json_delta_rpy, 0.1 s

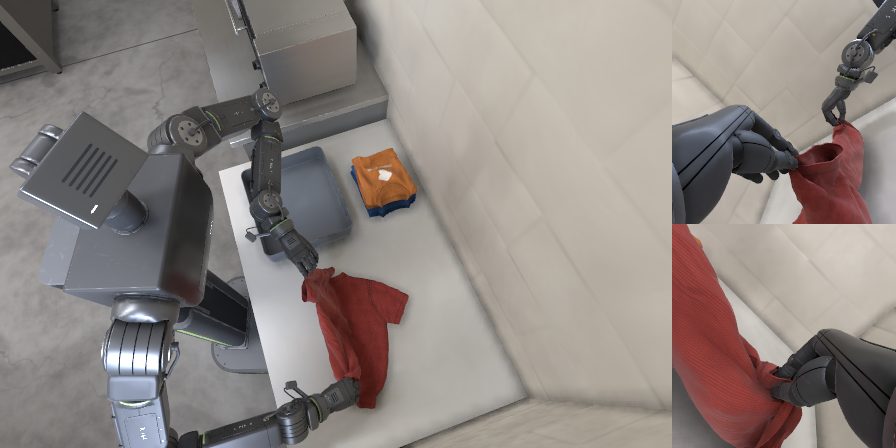R 426 -273 123, 34 18 -92, 82 42 39, 0, tips 11 34 105, 18 42 105, 1 41 106, -10 38 102, -23 40 92. L 319 -4 267, 31 -42 -85, -50 69 -53, 0, tips 14 -38 105, 19 -45 106, 2 -39 106, -10 -38 102, -23 -40 91. Base. Camera 441 -277 1208, -4 40 -92, 100 -1 -5

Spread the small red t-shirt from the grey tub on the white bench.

{"right": {"position": {"x": 6.0, "y": 3.4, "z": 6.9}, "rotation": {"roll": 0.3, "pitch": -0.7, "yaw": 0.0}}, "left": {"position": {"x": 7.7, "y": 2.1, "z": 10.2}, "rotation": {"roll": 0.3, "pitch": 0.1, "yaw": 0.3}}}
